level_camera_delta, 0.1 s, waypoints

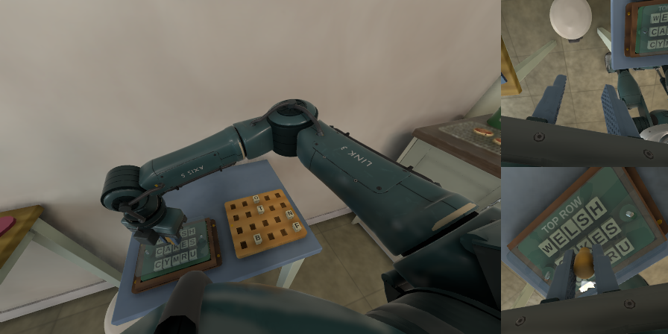R -201 416 203, 2 100 8, 99 0 -15, 20. L -411 211 117, -1 100 0, 100 1 -3, 44. Base. Camera 494, 0 65 76, 100 0 0

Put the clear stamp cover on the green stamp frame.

R500507500500500500480 L500500501501499500500 B500500500
